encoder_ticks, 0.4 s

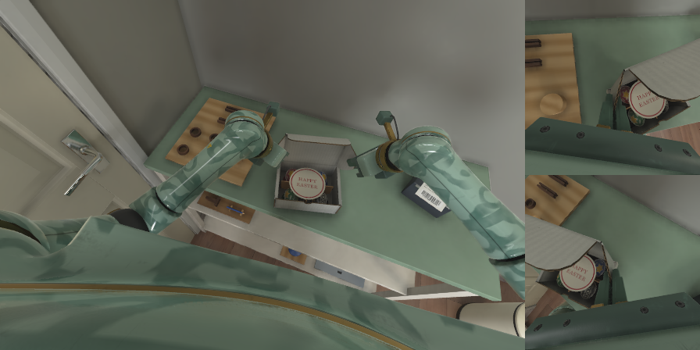R joints 33 34 -48 103 65 -80 28, 482 -132 147, 39 34 -86, 67 -74 1, 2. L joints 18 13 -35 107 44 -97 41, 457 77 142, 47 -23 -85, -46 -89 -1, 2. Torso joints 484. Base. Head 15 60. Camera 91 17 664, 48 13 -87, 26 -97 0
2422,2435,1507,3219,2784,1137,2361,2,2254,2198,1652,3269,2547,939,2517,2,484,0,0,2048,2218,2731

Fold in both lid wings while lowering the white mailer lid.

2381,2364,1510,3261,2634,1011,2664,4,2221,2083,1652,3251,2377,853,2726,4,484,0,0,2048,2217,2731
